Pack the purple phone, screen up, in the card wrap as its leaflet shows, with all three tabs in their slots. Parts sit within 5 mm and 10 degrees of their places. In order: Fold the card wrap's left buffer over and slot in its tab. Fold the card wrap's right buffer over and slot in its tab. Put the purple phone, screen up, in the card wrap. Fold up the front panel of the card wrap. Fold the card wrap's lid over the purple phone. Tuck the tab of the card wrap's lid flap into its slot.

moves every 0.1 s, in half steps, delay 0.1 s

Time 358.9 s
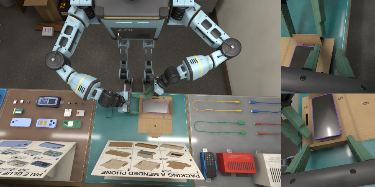C567 R498725326575566507498513401080e394674365 L505726337434569470503542590034e610669382

R500504502492500501500 L499500490
R500506502488500502500 L499500494
R501506504486500502500 L499498494
R501506504486500500500 L499494492
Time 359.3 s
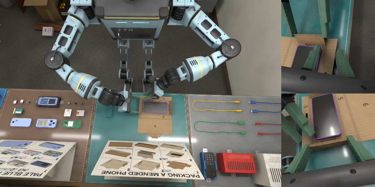C567 R498726326574567501497504400080e392673365 L505727336435570471504542591034e610669381

L500490488
R501502506498498502500 L498486484
R501502506 L498484482
R503502508500496500500 L501484480
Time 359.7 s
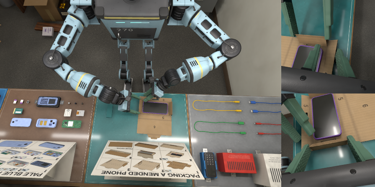C567 R498726326574567497496500400080e391672365 L505725334434570471504541591035e609668380

L500490484
hold
hold
L501498492498498500500
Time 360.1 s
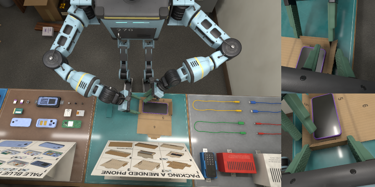C567 R498726326574567496495499400080e391672365 L505724333434570471504541591035e609667380

hold
hold
L501496492
L501494492
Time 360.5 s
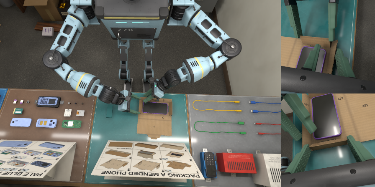C567 R498726326574567496495499400080e391672365 L505724333434570471504541591034e609667380

L501492492
L501492492
L501494492
hold
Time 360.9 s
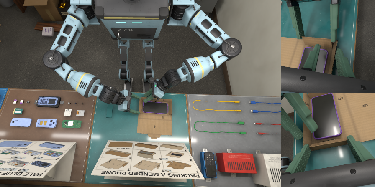C567 R498726326574567497496500400080e391672365 L505723333435570471504541591034e609667379

hold
L501496494
L502490500
L505482511
R499504504500498500516 L503476494504500501511
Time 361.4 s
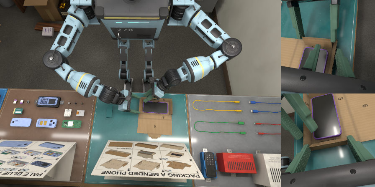C567 R498726326574567498497500400080e391673365 L505721334435570470503542591034e610666380

L502478456514500498500
R498494500 L497484427522500499516
R494480499 L493488414526500499500
R492470499 L491492412526502499512
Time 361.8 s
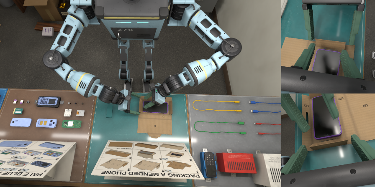C567 R497725327574567498497500400096e391672365 L505718320435574481503528596055e603663373

R492468499 L491498416526502499500
R497474506500500498489 L492506418524500499509
R512486520499500496500e494488501 L493514425522500499500
R523494529499502494480e498494500 L492518433520500499500
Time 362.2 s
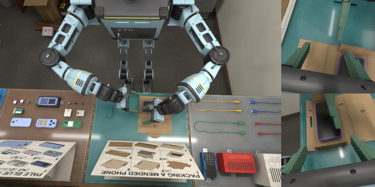C567 R497720329575566498497500400085e389669366 L503719302435576497505508600076e586667364

R525500527501502492500e500502500 L495522445518498498500
R521506525501500492500 L497532459514498498500
R519506523499500494500 L499534464514500498500
R522514521499502494497 L497530473510500499500
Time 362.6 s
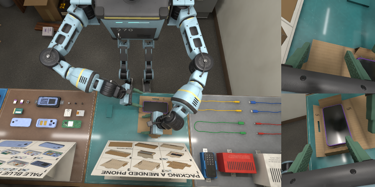C567 R502720334579562497496500400073e389670366 L503725292436576508505495600076e567671358

R524528515499502490507 L498522488
R523532511 L502520496
R511524505 L504518501
R502518500500502498500 L502512500
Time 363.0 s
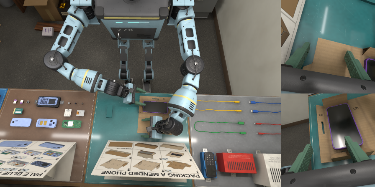C567 R506726337581558496495500400070e391675366 L502729291436576508505493600076e563673358

R498520500 L500508500
R498516498500500500500
hold
hold
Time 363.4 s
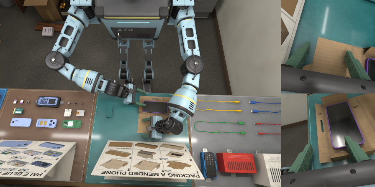C567 R506727337582557495495499400070e391676366 L502729291436576508505494600076e563673358

hold
L503504508502498498500
L504502519
L504500519
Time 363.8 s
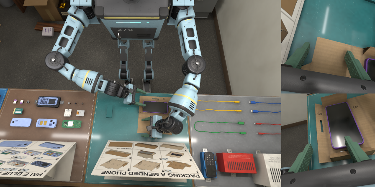C567 R506727336582556495495499400070e391676366 L502729293436576507504494600077e567673358

L502500512
L501500506
hold
L501496504
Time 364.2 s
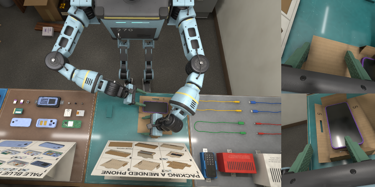C567 R506727336582556495495499400070e391676366 L503729294436576507504494600077e569673359

L502490502
L501486504
L499484504
L501480506498500500500
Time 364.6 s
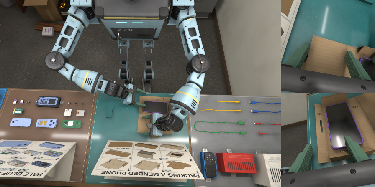C567 R506727336582556495495499400070e391676366 L503726294436576507504494600077e570671359

L501474508494500499500
L502464514494500499500e536472505
L501454520494500501500
L502448531
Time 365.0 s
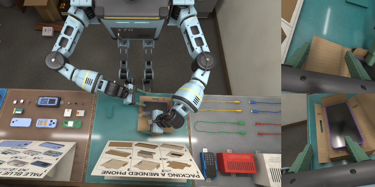C567 R506727336582556495495499400070e391676366 L503718296436577502503500600077e578666360

L503446541
L503450553
L504458563502502498500
L505470571
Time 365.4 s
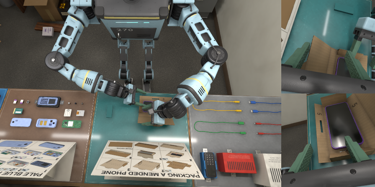C567 R506727336582556495495499400070e391676366 L503707307436577502504501600077e589660364

L505478575
L504490577
L507500575e547486530
L522508567
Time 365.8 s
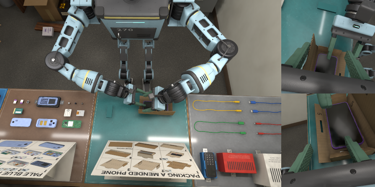C567 R506727336582556495495499400070e391676366 L504705324436577502504501600077e599657370

L534510553
L526510530
hold
hold
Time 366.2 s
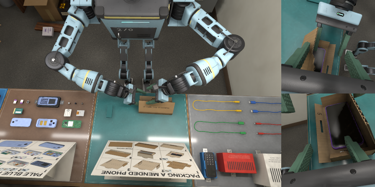C567 R506727336582556495495499400070e391676366 L509706331436577502504500600077e606657375

hold
hold
L514508514
R498510504 L527514528
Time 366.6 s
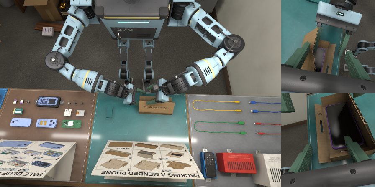C567 R506727336582556495495499400070e391676366 L510707332436577503504500600077e607657376

R497500508 L527518528
R491488509 L518516520
R465468506 L509512511
R439456504 L503508506
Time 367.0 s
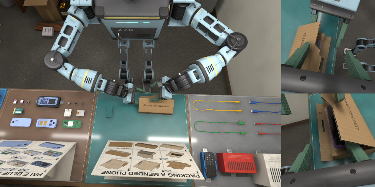C567 R503724338582557496495500400070e388674367 L514710336436577502504500600077e611659380

R425462505 L499506506
R429476505500500500516 L499508506
R462494497494500501500 L501518510
R499508492485500504525e503486494 L502526514
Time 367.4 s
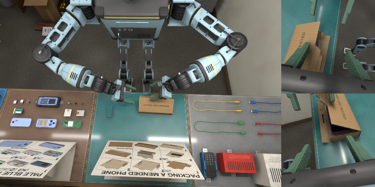C567 R489719338581558494494498400086e376671374 L514712338436577503504500600077e611659381

R519510490483498506500 L502532514
R523510493483500506510 L500534512
R523510495483500506500 L499532508
R523508497481500506500 L499528506
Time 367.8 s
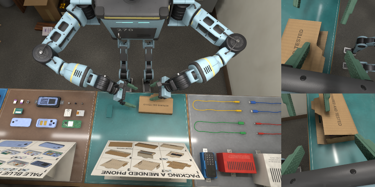C567 R494721336579560487495484401110e380668370 L514719341436577503504500600076e612662382

R524510499481500506500 L499522504
R524510499483500506500 L499518504
R526508501483500506500 L500516502e498500498
R524506501483500506500 L500514502
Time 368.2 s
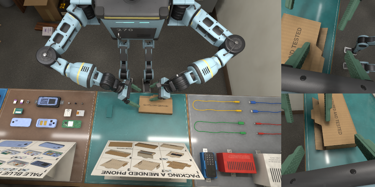C567 R499723336577561478496470405110e385671368 L514723341436577502504501600076e612664382

R514504500
L500512500
R500502498
hold
hold
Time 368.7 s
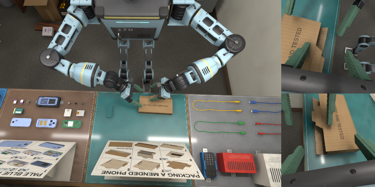C567 R501723336576561475496466406110e386673368 L514723341435576501504502600076e612664382

hold
R498504484498502500500
R498506469
R498504471e509482491
R499502480e505480493
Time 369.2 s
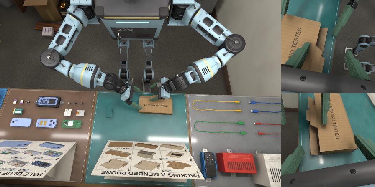C567 R501724332576560474496466406110e387672367 L514723341435576501504502600076e612663382

R498500486e505490495
R499502490e504496497
Re502498498
R501498496
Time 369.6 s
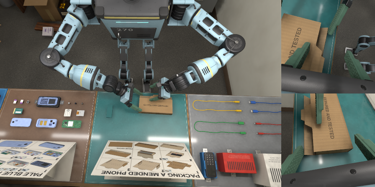C567 R501724330576560474496466406110e388670366 L514723341435576501504502600076e612664382

R499496496
R499490496
R499488494
R499490490
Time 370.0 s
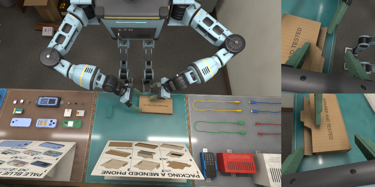C567 R501722329575560474496465406110e388669366 L514723341435576501504502600076e612664382

R500492488
R500492486
R500494484
R498500482502500498500
